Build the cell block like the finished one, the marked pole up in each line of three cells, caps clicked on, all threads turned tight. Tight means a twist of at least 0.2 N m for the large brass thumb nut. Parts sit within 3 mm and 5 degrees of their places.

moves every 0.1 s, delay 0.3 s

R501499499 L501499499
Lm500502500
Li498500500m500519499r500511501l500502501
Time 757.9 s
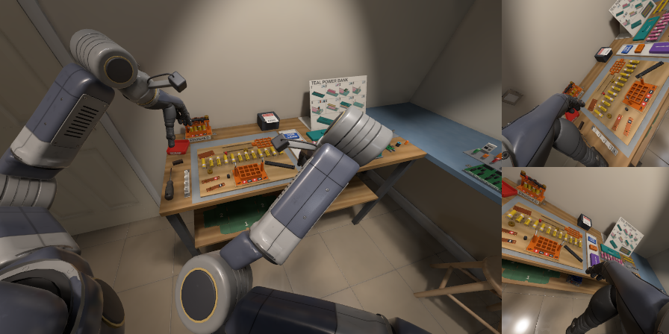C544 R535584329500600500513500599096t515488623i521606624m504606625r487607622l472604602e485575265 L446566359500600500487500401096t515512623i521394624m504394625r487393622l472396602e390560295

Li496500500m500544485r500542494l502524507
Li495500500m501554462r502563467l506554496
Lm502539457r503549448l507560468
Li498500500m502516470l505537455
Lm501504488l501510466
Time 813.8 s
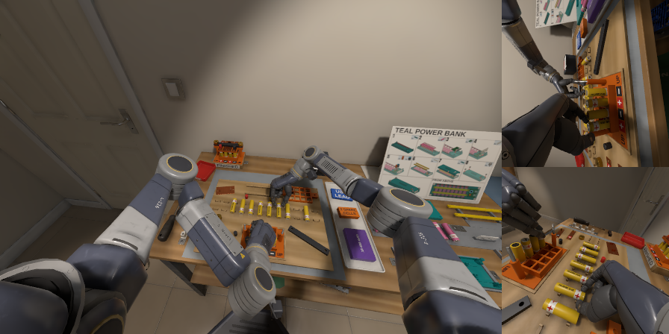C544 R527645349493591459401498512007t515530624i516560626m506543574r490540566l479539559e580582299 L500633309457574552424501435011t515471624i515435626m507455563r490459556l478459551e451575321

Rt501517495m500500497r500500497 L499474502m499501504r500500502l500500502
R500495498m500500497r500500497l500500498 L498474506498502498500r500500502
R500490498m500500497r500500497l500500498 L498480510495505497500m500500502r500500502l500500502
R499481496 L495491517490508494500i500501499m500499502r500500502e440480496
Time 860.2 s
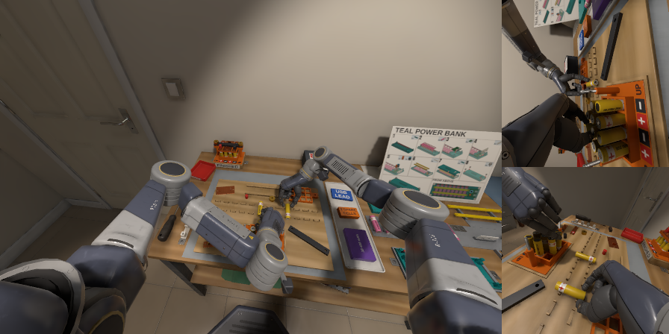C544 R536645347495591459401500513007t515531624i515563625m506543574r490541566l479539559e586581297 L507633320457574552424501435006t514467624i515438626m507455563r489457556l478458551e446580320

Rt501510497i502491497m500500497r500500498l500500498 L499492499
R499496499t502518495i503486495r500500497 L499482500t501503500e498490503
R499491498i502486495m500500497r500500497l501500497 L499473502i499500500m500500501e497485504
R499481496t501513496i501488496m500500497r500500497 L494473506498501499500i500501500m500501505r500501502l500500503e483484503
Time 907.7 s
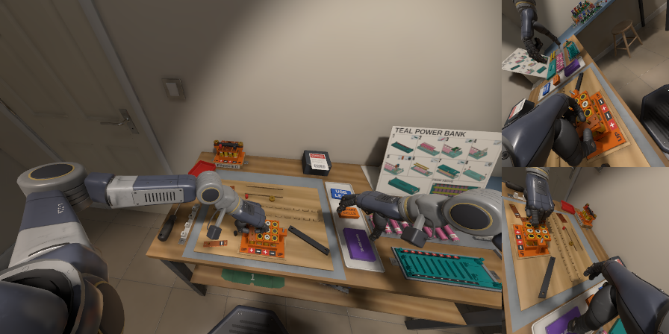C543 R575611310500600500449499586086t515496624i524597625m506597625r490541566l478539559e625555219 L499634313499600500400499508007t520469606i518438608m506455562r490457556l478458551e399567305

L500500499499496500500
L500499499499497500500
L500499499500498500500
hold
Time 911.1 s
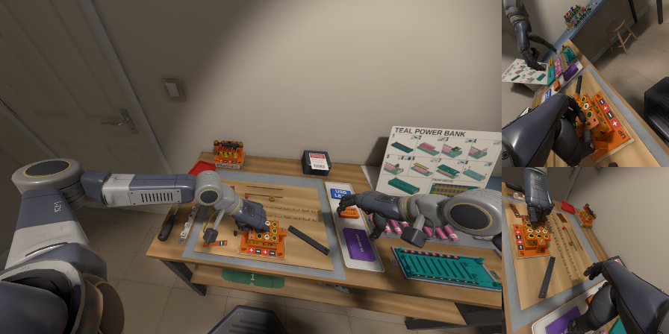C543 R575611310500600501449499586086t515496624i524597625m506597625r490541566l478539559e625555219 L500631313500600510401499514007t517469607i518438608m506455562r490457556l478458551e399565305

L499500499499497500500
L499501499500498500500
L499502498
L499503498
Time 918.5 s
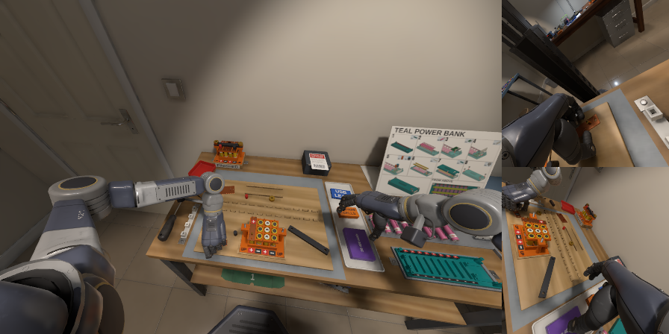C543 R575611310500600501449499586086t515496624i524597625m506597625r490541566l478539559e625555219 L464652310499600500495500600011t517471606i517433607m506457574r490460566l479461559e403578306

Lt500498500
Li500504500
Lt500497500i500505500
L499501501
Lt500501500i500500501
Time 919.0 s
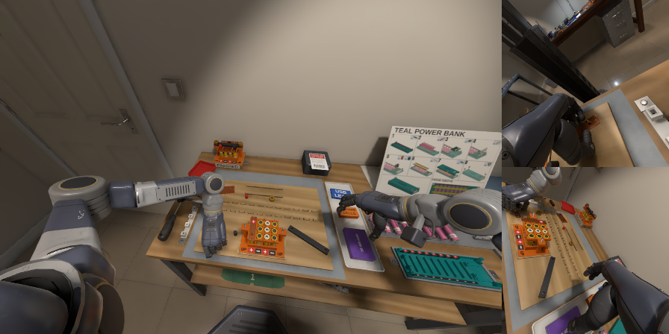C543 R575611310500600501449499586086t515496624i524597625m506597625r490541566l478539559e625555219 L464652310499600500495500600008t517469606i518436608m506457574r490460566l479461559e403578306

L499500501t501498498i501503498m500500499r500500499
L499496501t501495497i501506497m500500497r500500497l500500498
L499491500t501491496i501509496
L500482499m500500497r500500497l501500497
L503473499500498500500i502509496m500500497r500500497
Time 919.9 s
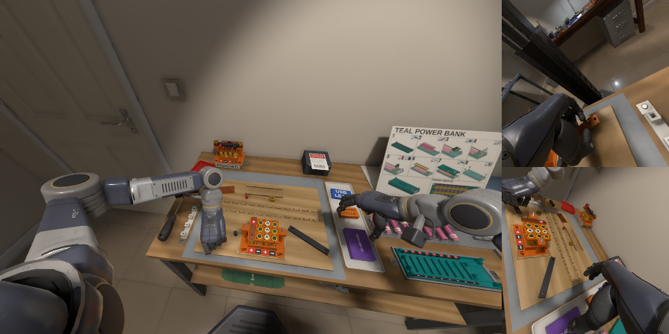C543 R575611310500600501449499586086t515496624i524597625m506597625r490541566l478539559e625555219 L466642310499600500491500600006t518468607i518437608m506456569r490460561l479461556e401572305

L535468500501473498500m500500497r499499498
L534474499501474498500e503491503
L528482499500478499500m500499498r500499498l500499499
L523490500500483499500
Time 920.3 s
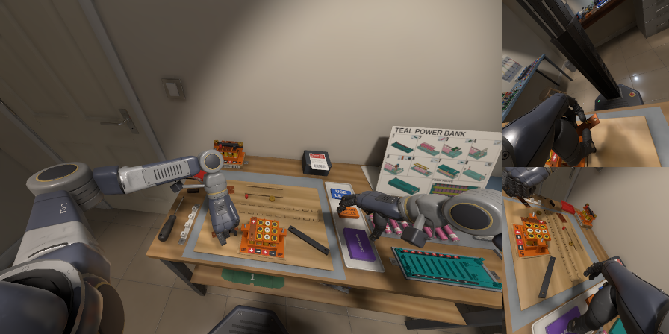C543 R575611310500600500449499586086t515496624i524597625m506597625r490541566l478539559e625555219 L480625311501600501456499590006t518468607i519438608m506456566r491460558l479460553e401568307

L521494500501483499500
L523496500501481499500t501490495m500499499r499498499l500499499e503494503
L530501500501477499500e507492506
L535506499502473499500e511492508
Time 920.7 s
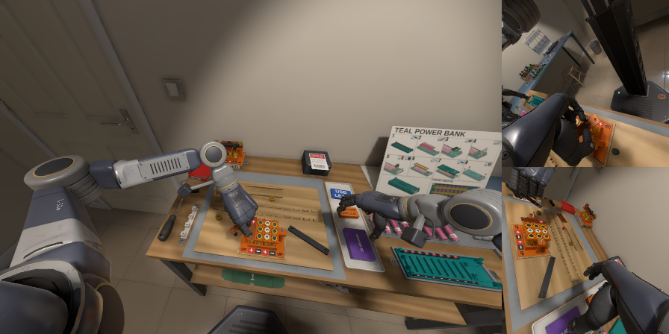C543 R575611310500600500449499586086t515496624i524597625m506597625r490541566l478539559e625555219 L492618311501600502430500572007t518468607i519438608m506455563r490459556l479459552e403565308

L537511500502472499500e516489511
L536517500502473499500e522487514
L528520500502478499500e521490512
L518519499501486498500e518494509
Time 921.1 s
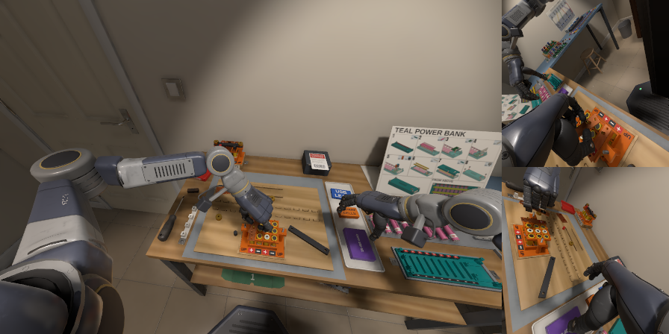C543 R575612310500600500449499586086t515496624i524597625m506597625r490541566l478539559e625555219 L506620311501600504409499541007t518468607i519438608m506455562r490457556l478459551e409561312

L508516499501493499500
L501513499
hold
L499501499
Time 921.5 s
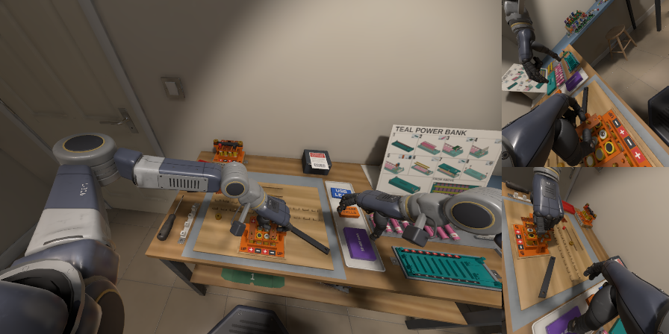C544 R575612310500600501449499586086t515496624i524597625m506597625r490541566l478539559e624555219 L517628311501600506401500514007t518468607i519437608m506455562r490457556l478459551e416558316

hold
L499500499
hold
L499500499501500500500
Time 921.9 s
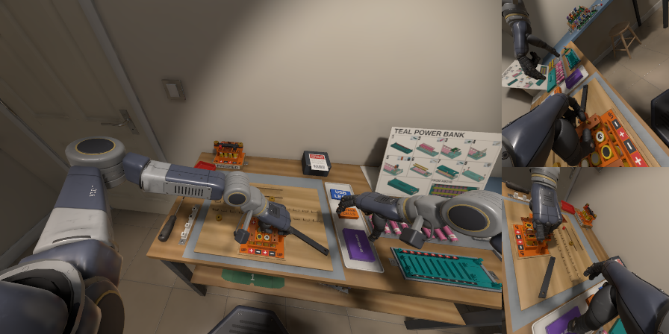C543 R575612310500600500449499586086t515496624i524597625m506597625r490541566l478539559e625555219 L517632311501600506401500513007t518468607i519438608m506455562r490457556l478459551e417559316

L499501499503500500500
L499502499504501500500
L499502499504501500500
L499502500
L499503499
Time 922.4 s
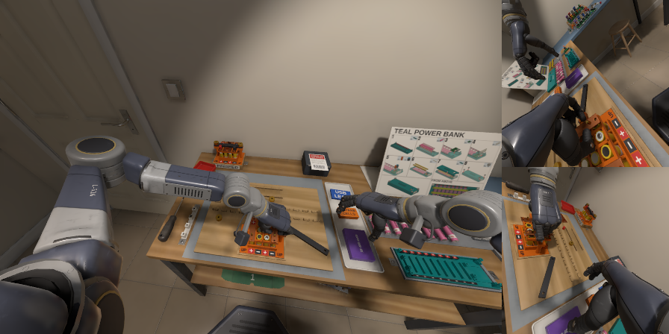C543 R575612310500600500449499586086t515496624i524597625m506597625r490541566l478539559e625555219 L517632311501600510401499514007t518468607i519438608m506455562r490457556l478459551e417559317

L499504499
L499503499
L499502500499500500500
L499501500497499500500
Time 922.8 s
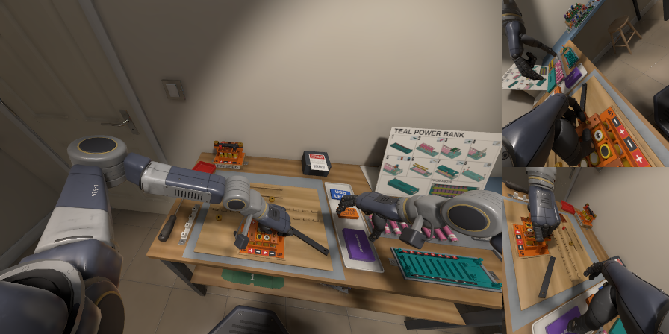C543 R575612310500600500449499586086t515496624i524597625m506597625r490541566l478539559e625555219 L517634311500599512401499514007t518468607i519438608m506455562r490457556l478459551e418559317

L499501499496497500500
L498501499497497501500
L499501500498502501500
L500501500499506500500e504502501
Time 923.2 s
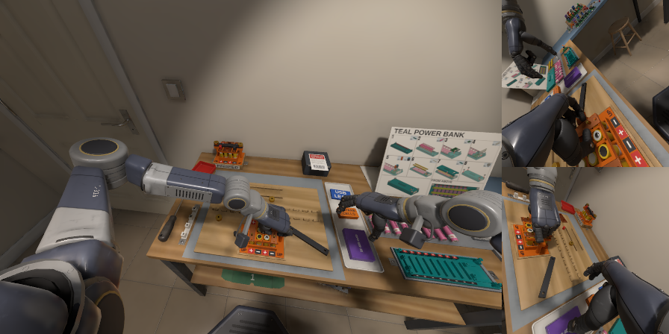C543 R575612310500600501449499586086t515496624i524597625m506597625r490541566l478539559e625555219 L517635312500600508401499512007t518468607i519438608m506455562r490457556l478459551e417560317

L500501499499503500500
L499501499499499501500
L499501499499498501500
hold
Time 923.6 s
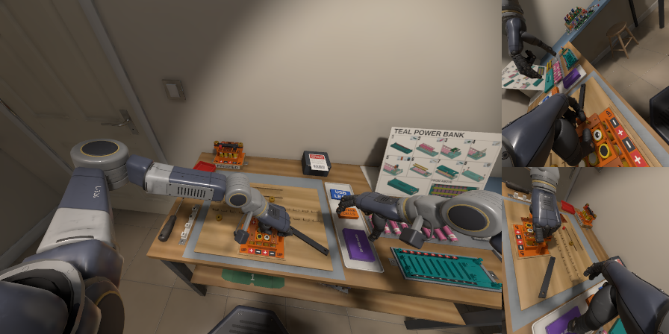C543 R575612310500600500449499586086t515496624i524597625m506597625r490541566l478539559e625555219 L518635312500600506401500516007t518468607i519438608m506455562r490457556l478459551e418561317

hold
Lt501492496i501506497
L499502499501500500500t500497499i500502499
Lt500501500i500499500
Lt500503501i500498500
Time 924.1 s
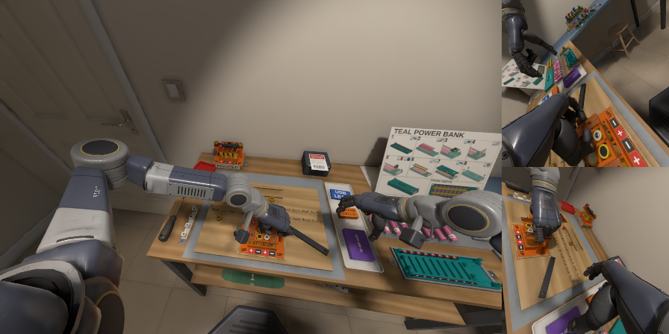C543 R575612310500600501449499586086t515496624i524597625m506597625r490541566l478539559e625555219 L518635312500600505401499514007t518468607i519438608m506455562r490457556l478459551e418561317

Lt500504501i500496500
L499501499t500505500i500495500
L499497499t499504499i499496500m500502504r500502504l500500503
L499491499499500501500m500501509r500501504l500501503
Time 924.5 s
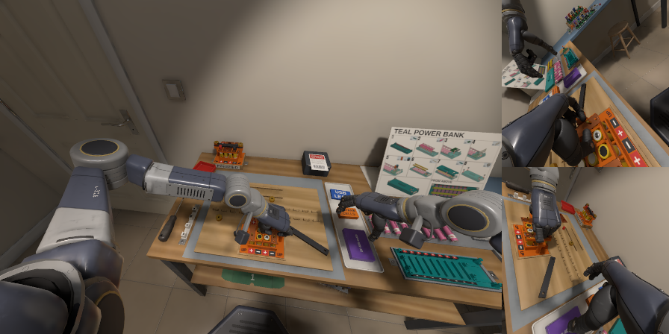C543 R575612310500600501449499586086t515496624i524597625m506597625r490541566l478539559e625555219 L518635312501600506401500514009t518470607i519436608m506455562r490457556l478459551e418561317

L499480499r500502507l501502506
L497473501m500500507l500501503
L492475508500499500500m500500504r500500503l500500503e489486495
L485481515500498500500r500500502l500500502e484492492
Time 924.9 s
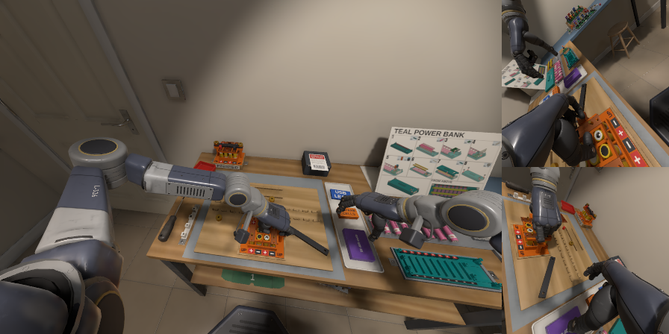C544 R575612310500600500449499586086t515496624i524597625m506597625r490541566l478539559e625555219 L517632311500600505401499514015t517474606i518431608m506457568r490459559l478459554e417558316

L480488522499497500500m500500501r500500502e480501490
L478493526499497500500m500500501
L481496521500498500500r500500501l501500501
L485498516500498500500r500500501
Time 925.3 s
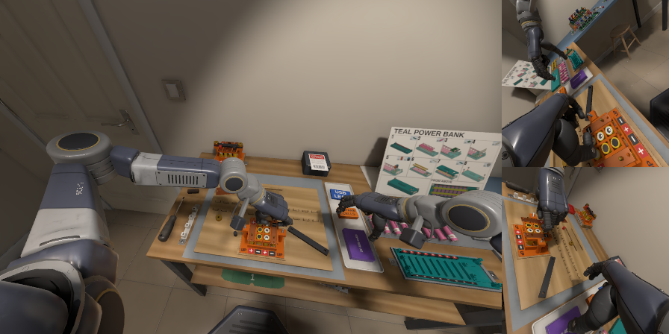C543 R575612310500600501449499586086t515496624i524597625m506597625r490541566l478539559e625555219 L513622317500600505401499512016t517474606i518431608m506456573r490459564l478460558e410555313

L485498516499498500500
L483497519500498500500l500501501
L481496522500497500500e490502493
L480496523499497500500e493501494
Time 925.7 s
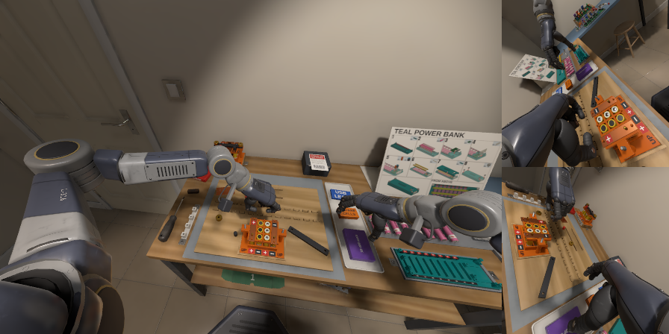C543 R575612310500600500449499586086t515496624i524597625m506597625r490541566l478539559e625555219 L505620326500600504400499508016t517474606i518431608m506456574r490460566l479460559e405558310

L484497517
L490498510500499500500
L496499504
hold
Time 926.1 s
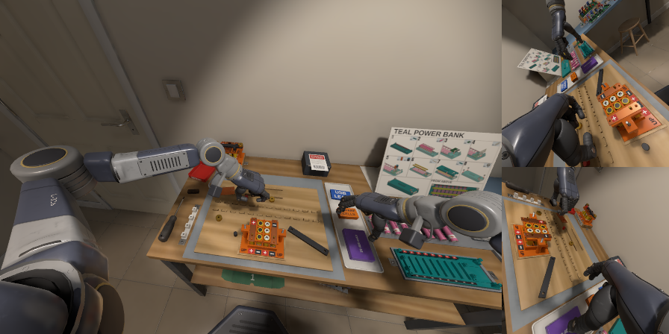C543 R575612310500600500449499586086t515496624i524597625m506597625r490541566l478539559e625555219 L497619336500600503400500505016t517474606i518431608m506456574r490460566l478461560e401559307

hold
hold
Li499500500
Lt501503504i499496506
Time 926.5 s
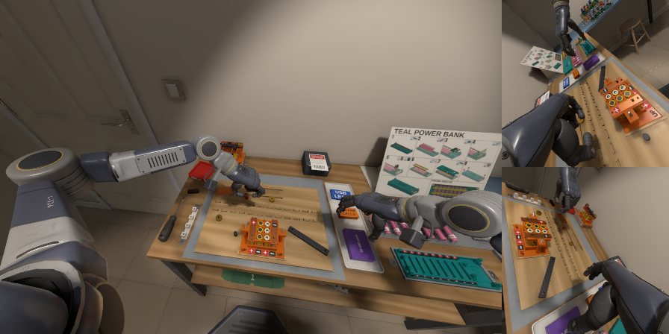C543 R575612310500600500449499586086t515496624i524597625m506597625r490541566l478539559e625555219 L496619338500600503400499504016t517474606i518431608m506456574r490460566l478461560e401560307

Lt501512514i497485515
Lt500525517i498472516
Lt498531512i499470508
Lt499523503
Lt499512499
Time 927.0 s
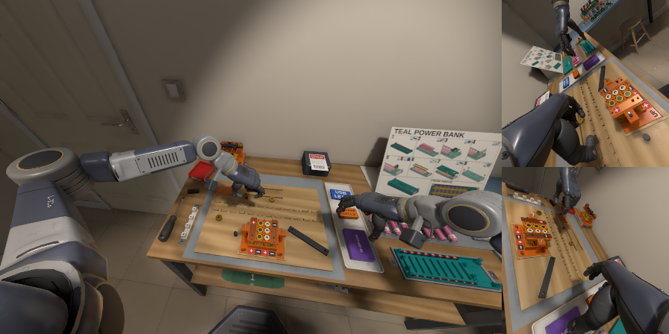C543 R575612310500600500449499586086t515496624i524597625m506597625r490541566l478539559e625555219 L496619338499600503400499504038t518487620i514414623m506456574r490460566l478461560e401560307

Lt499506499
hold
hold
hold
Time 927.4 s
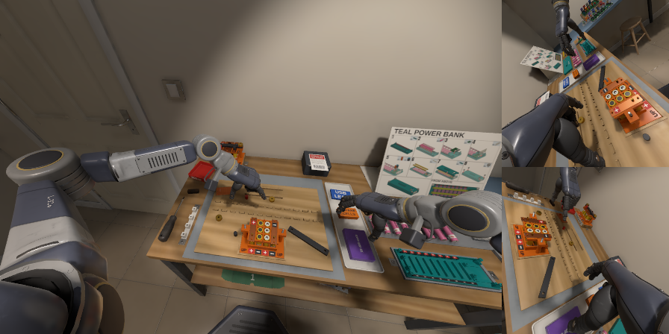C543 R575612310500600500449499586086t515496624i524597625m506597625r490541566l478539559e625555219 L496619338499600503400499504072t515512623i515395624m506456574r490460566l478461560e401560307

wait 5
L496502503500499500500t499490502i500510502
L491505509t499483502i500516502
L484510517500498500500t500485501i500515501
L479513523499497500500t500490500i500510500
L476515526499497500500t500498500i500503500e497511497
L477515526500497499500i500499500e499512498
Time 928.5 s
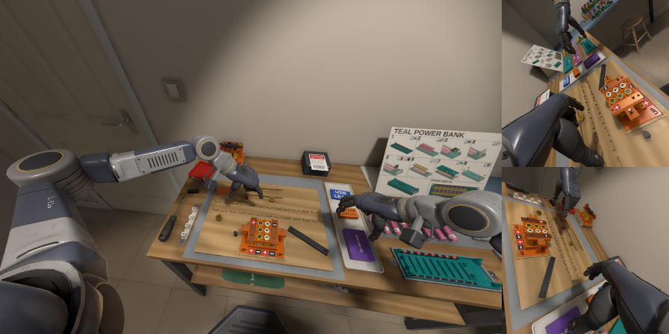C543 R575612310500600501449499586086t515496624i524597625m506597625r490541566l478539559e625555219 L493621341499600503400499503053t515500625i515408626m506456574r490460566l478461560e400562306

L481512521500497500500t500495500i500503500m500500499r500500499l501500499e500509499
L485509517500498500500t500499500i500502500m499500500r501500500l501500500
L484511519500498500500t500498500m500500501r500500501
L480514524500497500500t500498500i500503500m501500500r500501500
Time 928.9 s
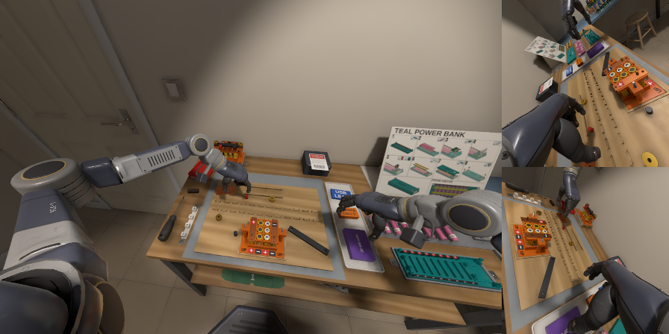C544 R575612310500600500449499586086t515496624i524597625m506597625r490541566l478539559e625555219 L484627352500600502400500498046t515495625i515413626m506456574r490460566l478461560e399567305

L477516527499497500500t501491499i501510499m500500497r500500497l500499498
L477515526499497500500t500501500i500501500m500500499r500500499l500499500
L483510519t500502500i500495500m500500501r500500501e507504504
L490506510501499500500m500500502l500500501
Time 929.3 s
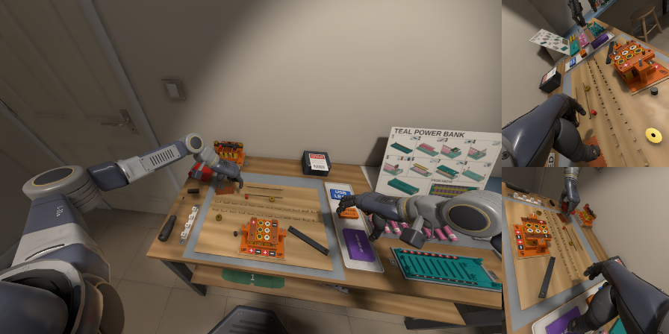C543 R575612310500600501449499586086t515496624i524597625m506597625r490541566l478539559e625555219 L474634364500600500400500493037t515490625i515419626m507456573r490460565l479461559e401572305

L495502504i500497500
hold
hold
hold
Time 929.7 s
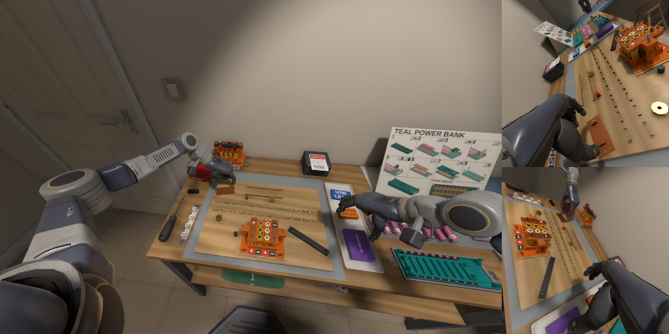C544 R575612310500600500449499586086t515496624i524597625m506597625r490541566l478539559e625555218 L469638370500600500400500491041t515491625i515415626m506456574r490460566l479461560e403574306

L500504499
L499509499
L499514500500499500500
L499518500
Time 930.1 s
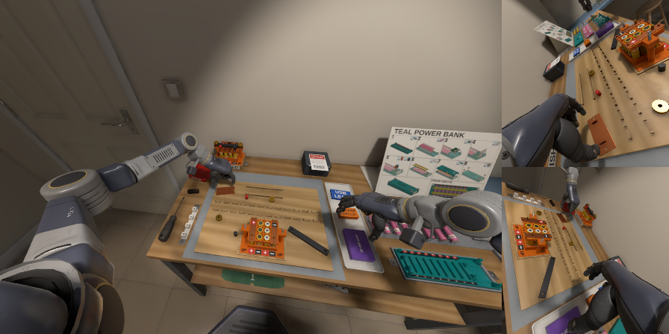C544 R575612310500600500449499586086t515496624i524597625m506597625r490541566l478539559e625555219 L469639370500600500400500491041t515491625i515414626m506456574r490460566l479461560e403575306

L499517499
L499512499
L500508499
L500505499
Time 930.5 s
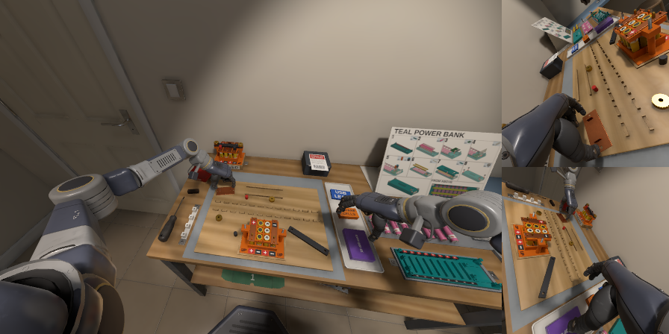C544 R575612310500600500449499586086t515496624i524597625m506597625r490541566l478539559e625555219 L469646370500600500400500490041t515491625i515414626m506456574r490460566l479461560e404579306

L500502499
hold
L499502499500500501500
hold
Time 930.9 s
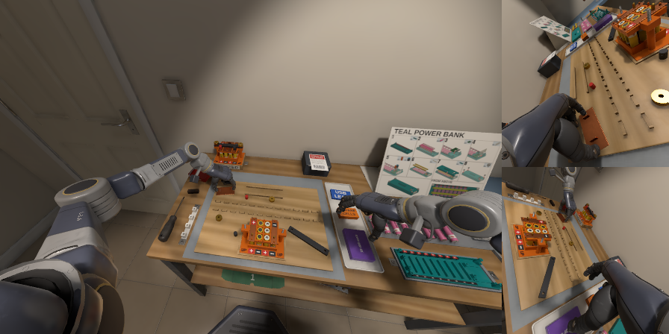C543 R575612310500600501449499586086t515496624i524597625m506597625r490541566l478539559e625555219 L469648371501600500400501490041t515491625i515415626m506456574r490460566l479461560e405581306

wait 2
Le503508500
Lt500499500i500502500e503512498
Lt500497500i500504500
L499501499
Lt500502500i500505500
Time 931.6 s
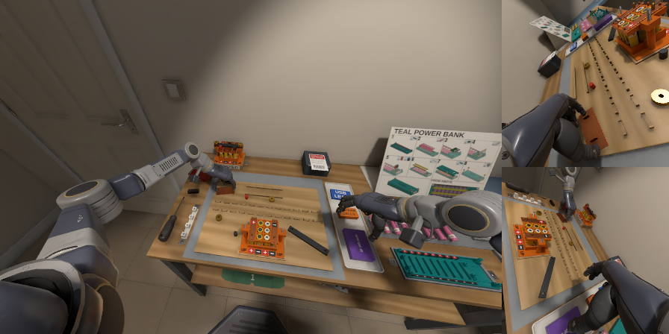C543 R575612310500600501449499586086t515496624i524597625m506597625r490541566l478539559e625555219 L469648371501600501400501490041t515491625i515415626m506456574r490460566l479461560e405583305

hold
Li500505500
L499500499i500505500
Lt500501500
Lt500501500i500505500
Li500505500
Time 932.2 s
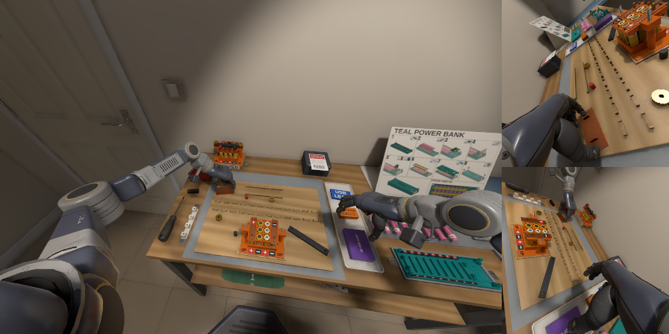C543 R575612310500600500449499586086t515496624i524597625m506597625r490541566l478539559e625555219 L469648371500600500400500490040t515493625i515418625m506456574r490460566l479461560e405583305

Lt500502500i500505500
L498497499t500495500i501506499m500500499r500500499
L498493499t501487499i502514498m500500497r500500497l500500498
L500484499t501486499m500500497l501500497
L501475497500499500500t500485498i501514497m500500497r500500497
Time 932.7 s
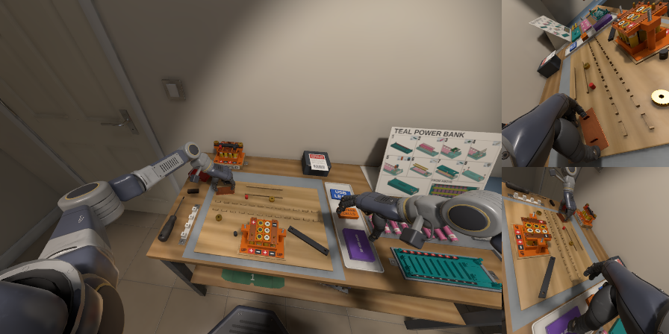C543 R575612310500600500449499586086t515496624i524597625m506597625r490541566l478539559e625555219 L469647370500600500400500490040t515494625i514423626m506456574r490460566l479461560e405583305

L508471488500492500500t500489498i501510498m500500497r500500497l501500498
L516471477500484499500t500490499i501509499m500500497r500500497l500500498
L521474468500479499500t499500501i498495503m500500504r500500504l500500503
L524477464500476499500t499501502i498495503e481472489
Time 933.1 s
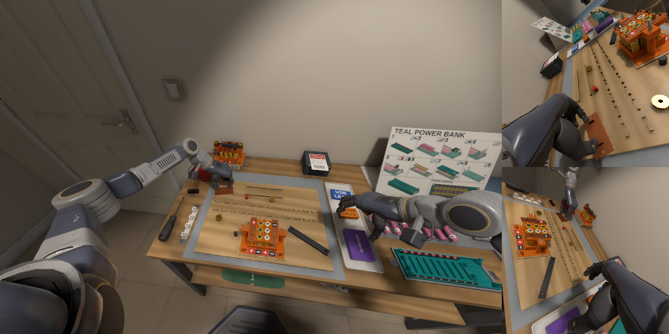C544 R575612310500600500449499586086t515496624i524597625m506597625r490541566l478539559e625555218 L469639369499600500401499488015t516477623i516438623m506456570r490460563l479461557e401579304

L525480464500476499500t499499501i499498502
L524484466500477499500t500496500i500503500l500500501e496462501
L522487469500479499500t500494500i500505500m500500501e502466505
L518490473500483498500t500495500i500505500e506479506
